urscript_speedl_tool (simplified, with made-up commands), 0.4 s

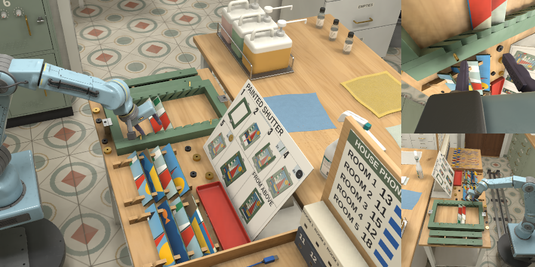R -179 1049 1169, 40 91 14, 85 -42 30, 57. Base. Camera 1968, 1 67 74, 100 -2 0

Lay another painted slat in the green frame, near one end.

speedl(in_tool([-0.223, -0.051, -0.022, 0.00, 0.00, 0.00]), a=5)
rq_move(54)
set_base([0.000, 0.000, 0.000])
